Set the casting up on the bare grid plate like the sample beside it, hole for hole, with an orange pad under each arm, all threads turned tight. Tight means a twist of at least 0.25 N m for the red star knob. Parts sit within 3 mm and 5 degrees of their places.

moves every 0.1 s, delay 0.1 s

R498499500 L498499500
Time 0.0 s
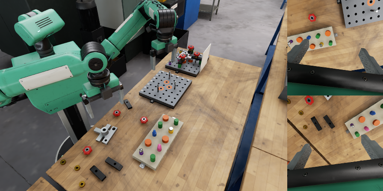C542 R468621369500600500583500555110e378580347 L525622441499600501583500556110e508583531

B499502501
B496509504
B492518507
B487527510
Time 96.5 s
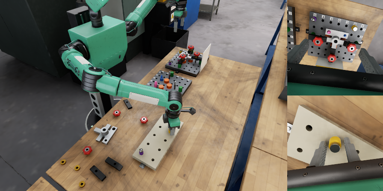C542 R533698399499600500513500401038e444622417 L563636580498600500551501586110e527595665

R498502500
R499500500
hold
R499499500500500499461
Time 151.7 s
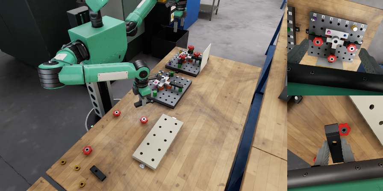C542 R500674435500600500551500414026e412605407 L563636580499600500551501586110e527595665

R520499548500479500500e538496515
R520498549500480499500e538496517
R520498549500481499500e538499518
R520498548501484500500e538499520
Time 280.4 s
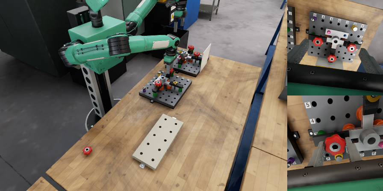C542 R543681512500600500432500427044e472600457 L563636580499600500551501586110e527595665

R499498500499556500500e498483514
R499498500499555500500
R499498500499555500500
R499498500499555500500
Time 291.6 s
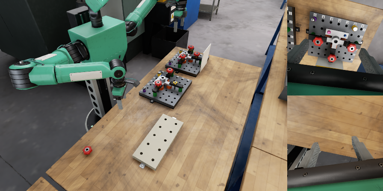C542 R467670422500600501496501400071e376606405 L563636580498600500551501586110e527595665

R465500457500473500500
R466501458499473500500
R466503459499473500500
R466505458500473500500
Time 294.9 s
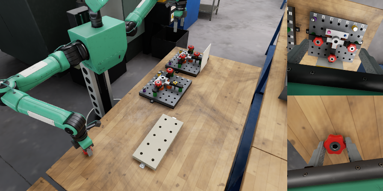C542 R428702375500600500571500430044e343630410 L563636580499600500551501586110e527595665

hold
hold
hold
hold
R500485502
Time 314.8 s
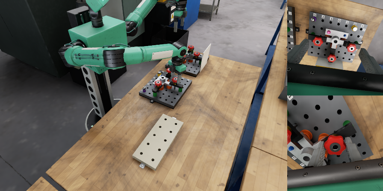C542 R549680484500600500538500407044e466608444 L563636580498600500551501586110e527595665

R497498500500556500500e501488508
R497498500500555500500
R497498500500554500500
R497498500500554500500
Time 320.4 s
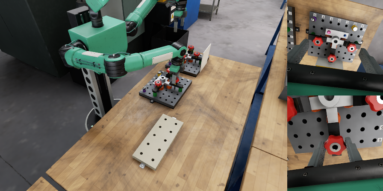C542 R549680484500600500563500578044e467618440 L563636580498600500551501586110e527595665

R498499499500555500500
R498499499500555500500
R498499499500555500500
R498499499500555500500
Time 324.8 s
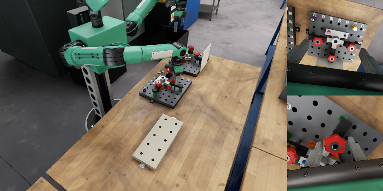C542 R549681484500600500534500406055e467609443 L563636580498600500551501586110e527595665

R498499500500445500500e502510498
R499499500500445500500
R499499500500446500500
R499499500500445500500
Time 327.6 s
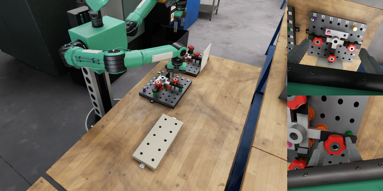C542 R549681484500600500590500457044e467613441 L563636580498600500551501586110e527595665

R498499500500555500500e501490506
R498499500500555500500
R498499500500554500500
R498499500500552500500
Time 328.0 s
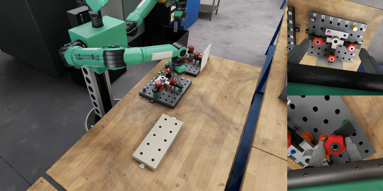C542 R549681484500600500529500404044e467609443 L563636580498600500551501586110e527595665

R498499500500550500500
R498499500500550500500
R498499500500550500500e501489508
R498499500500550500500
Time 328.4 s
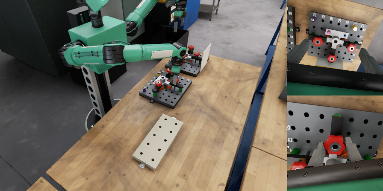C542 R549681484500600500454500411044e466604445 L563636580498600500551501586110e527595665

R498498500500550500500
R498498500500550500500
R498498500500548500500
R498498500500538500500
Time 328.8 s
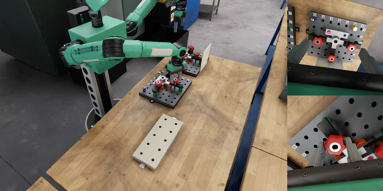C542 R549681484500600500406500465044e466599449 L563636580498600500551501586110e527595665

R498498500500528500500
R498498500500516500500
hold
hold
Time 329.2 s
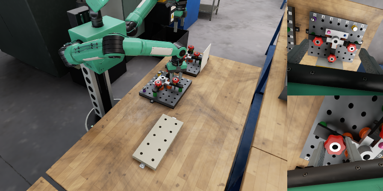C542 R549681484500600500401500489044e466598450 L563636580498600500551501586110e527595665

R498498500500502500510
hold
hold
hold
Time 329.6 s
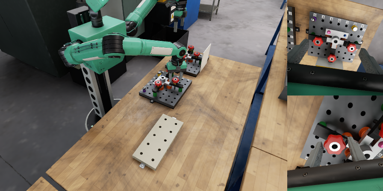C542 R549681484500600500400500490054e466598450 L563636580499600500551501586110e527595665

R499498500
R499488500
R498475500
R497463500
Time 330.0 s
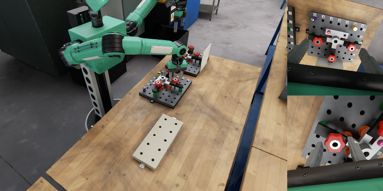C542 R549675484500600500400500491054e465595450 L563636580498600500551501586110e527595665

R497455500e493482506
R496452500e492480507
R494452500500500500518e491481506
R491451500
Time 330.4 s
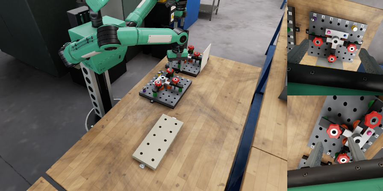C542 R548655484500600500400500491068e461586452 L563636580498600500551501586110e527595665

R487453500500500500524
R483459501
R479467501500500500514
R476478501
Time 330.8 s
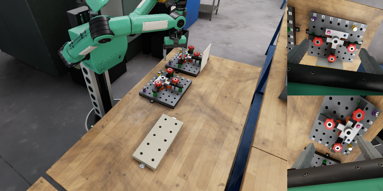C542 R541637485500600500400500491106e453577452 L563636580498600500551501586110e527595665

R477489501500501501504
R483501500
R491508500501500500500
R496507500
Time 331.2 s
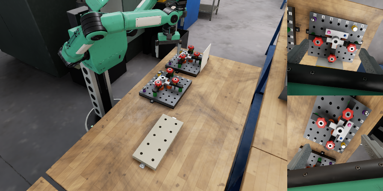C542 R534637485500600500400500491110e449575449 L563636580499600500551501586110e527595665

hold
hold
hold
hold
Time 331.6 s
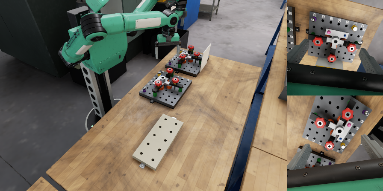C542 R534637485500600500400500491110e448575448 L563636580498600500551501586110e527595665

hold
hold
hold
hold
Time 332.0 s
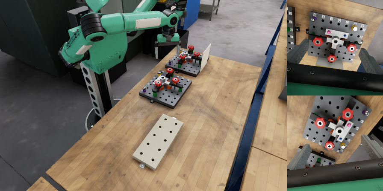C542 R534637485500600500400500491110e448575449 L563636580498600500551501586110e527595665

hold
hold
hold
hold
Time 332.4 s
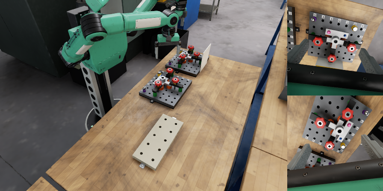C542 R534637485500600500400500491110e448575449 L563636580498600500551501586110e527595665

done
